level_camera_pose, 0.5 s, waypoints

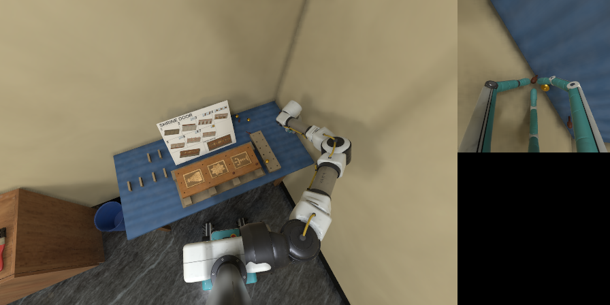R 438 1099 690, 37 92 15, -75 20 63, 19, tips 0 -16 199, 14 8 199, -14 8 199. Base. Camera 1156, 0 90 43, 100 0 0
R610775423537592515425520563019t500500500i500500500m500500500 B500500500

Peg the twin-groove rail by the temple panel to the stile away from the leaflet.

R612781423537592515425520563019
